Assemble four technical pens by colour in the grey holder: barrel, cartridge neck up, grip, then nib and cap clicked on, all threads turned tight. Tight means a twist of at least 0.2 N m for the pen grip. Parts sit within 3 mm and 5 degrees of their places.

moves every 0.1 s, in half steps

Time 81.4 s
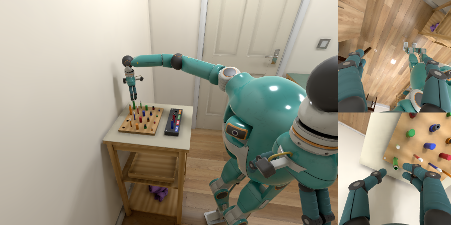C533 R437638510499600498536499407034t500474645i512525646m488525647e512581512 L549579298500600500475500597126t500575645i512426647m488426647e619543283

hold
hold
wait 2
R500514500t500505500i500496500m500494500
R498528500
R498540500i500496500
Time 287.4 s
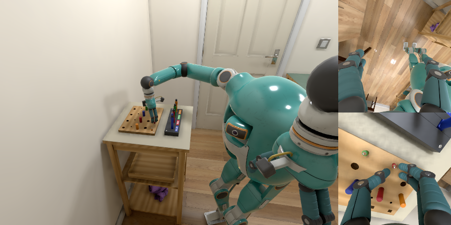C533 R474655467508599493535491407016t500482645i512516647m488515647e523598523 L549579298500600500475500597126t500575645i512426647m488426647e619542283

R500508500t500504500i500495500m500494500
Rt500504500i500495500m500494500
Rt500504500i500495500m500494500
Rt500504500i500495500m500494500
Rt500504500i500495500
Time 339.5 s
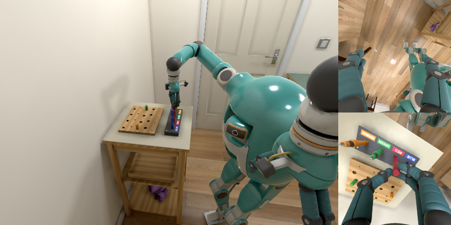C533 R505628467500600499535500406010t500487646i512516647m488513647e543568532 L549579298500600500475500597126t500575645i512426647m488426647e619542283

Rt500496500i500505500m500505500
R500498500t500496500
R500486500t500496500i500501500m500502500
R498474500i500498500
R494470494500500502500
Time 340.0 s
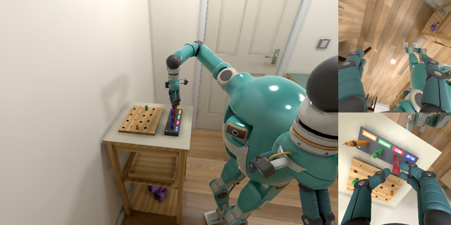C533 R505625467500600499535500406019t500482646i512518647m488517647e543567532 L549579298500600500475500597126t500575645i512426647m488426647e619542283

R490476490
R492486492
R496496496
hold
hold
Rt500506500i500496500m500495500
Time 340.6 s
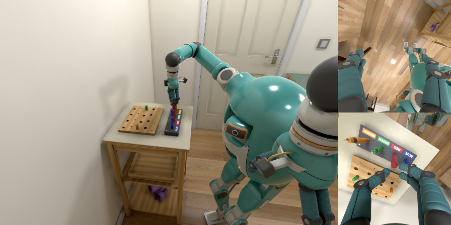C533 R503622466499600499535500406018t500481646i512517647m488517647e540569531 L549579298500600500475500597126t500575645i512426647m488426647e619542283

Ri500495500
Rt500506500i500495500m500495500
Rt500506500i500495500m500494500
Rt500506500i500495500m500494500
Rt500506500i500495500m500494500
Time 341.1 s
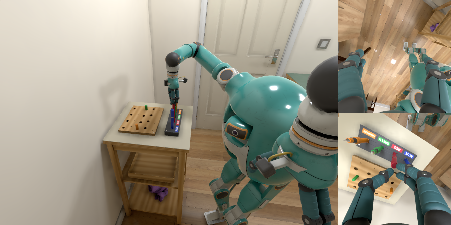C533 R503622466499600499535500407002t500490646i512510647m488510647e540569531 L549579298500600500475500597126t500575645i512426647m488426647e619542283

R500502500i500495500m500494500
Rt500503499i500498499m500498499
R500502500t500510496i500493497m500493497
R500504500t500514493i500490495m500490495
R500506500t500520488i500484493m500484492
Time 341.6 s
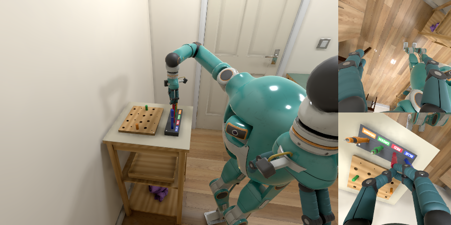C533 R503623466499600499535500406000t500497645i512505646m488504646e540569531 L549579298500600500475500597126t500575645i512426647m488426647e619542283

R500506500t500511493i500491496m500490495
R500510500t500505498i500496499m500495498
R500514500t500499500i500501500m500499500
R502520500t500507497i500495498m500494497
R502528500t500514492i500490495m500487494
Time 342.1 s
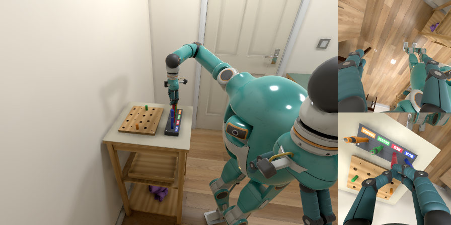C533 R503624466498600499535500406000t500498643i512504645m488504646e540569531 L550579298500600500475500597126t500575645i512426647m488426647e619542283

R500532502t500517490i500487494m500485492
R500536502
R500536502t500515492
R502534502t500512494
hold
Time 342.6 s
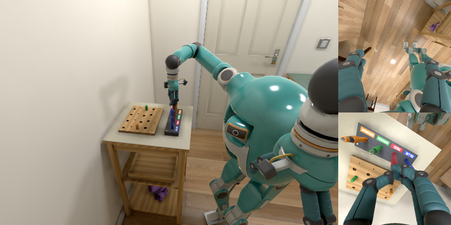C533 R503625465498600499535500406000t500503640i512501642m488502645e540570531 L550579298500600500475500597126t500575645i512426647m488426647e619542283

hold
R502514504t500510495i500491498m500488494
R502498504t500501500i500499501m500496497
R500490502t500487504i500511504m500509501
R502488502t500480504i500517503m500515501
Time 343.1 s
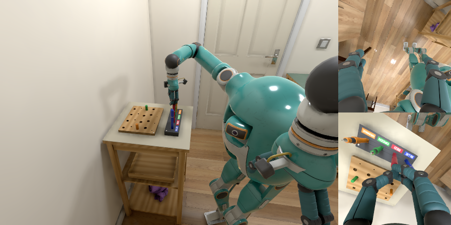C533 R503624466500600500535500406000t500500642i512503644m488504645e540570531 L549579298500600500475500597126t500575645i512426647m488426647e619542283

R506490504t500481504m500515502
R510498508
R506504506
R502508504
R500514500t500499500
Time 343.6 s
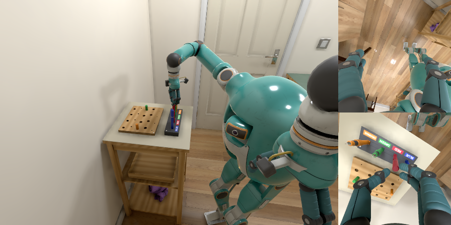C533 R505624467499600499536500407019t500482646i512518646m488518647e543567532 L549579298500600500475500597126t500575645i512426647m488426647e619542283

R500518500
R500518500
R500514500
R500510500
hold
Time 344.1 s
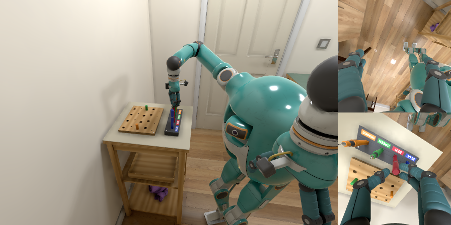C533 R505627467499600499535500407020t500481645i512518646m488518647e543568532 L549579298500600500475500597126t500575645i512426647m488426647e619542283

hold
R500500500
Rt500504500i500497500m500495500
R500502500t500505500i500496500
R500504500t500505500m500494500
R500504500t500505500i500496500m500494500
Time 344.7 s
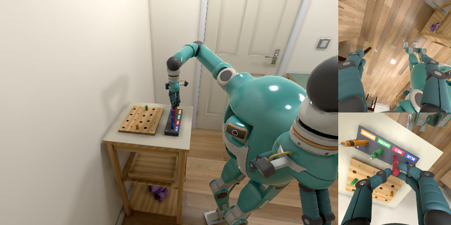C533 R505628467499600499535500406011t500486645i512514646m488513647e543568532 L549579298500600500475500597126t500575645i512426647m488426647e619542283

R500504500t500505500i500496500m500494500
Rt500501500m500494500
R500504500t500502499i500499500m500498499
Rt500505498i500498499m500497498
Rm500498498
R500500500t500506498i500497499m500496499
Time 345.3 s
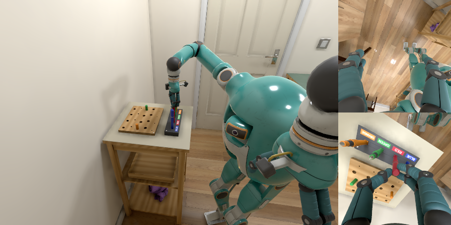C533 R505628467499600499535500407007t500488645i512513646m488511647e543568532 L549579298500600500475500597126t500575645i512426647m488426647e619542283

R500496500i500496499m500496499
R500490500
R500488500
R500490500
R500492500
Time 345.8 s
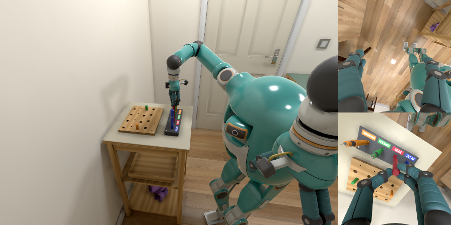C533 R505626467499600499535500407007t500488645i512513647m488511647e543568532 L549579298500600500475500597126t500575645i512426647m488426647e619542283

hold
hold
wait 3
R500510500t500502499i500498499m500498499
R500520500t500499500i500499500m500499500
R500516500t500498500i500502500m500502500
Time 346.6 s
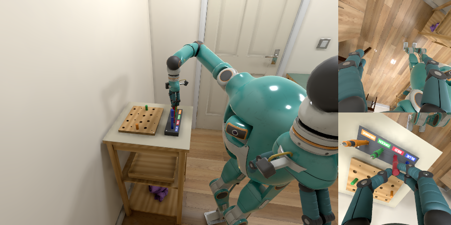C533 R505627467499600499535500407008t500487646i512513647m488511647e543568532 L549579298500600500475500597126t500575645i512426647m488426647e619542283

Rt500498500i500503500m500503500
Rt500497500i500505500m500505500
R500498500t500493500i500508500m500510500
R500484500t500487500i500512500m500514500
R496468502i500509500
